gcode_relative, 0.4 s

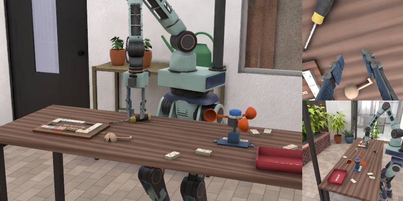R 412 6 79, 0 -1 -100, -27 96 -1, 46. Base. Camera 1825 1140 590, -78 -58 -24, -60 80 0

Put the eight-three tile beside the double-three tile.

G91 G1 X-51.4 Y79.3 Z-0.8
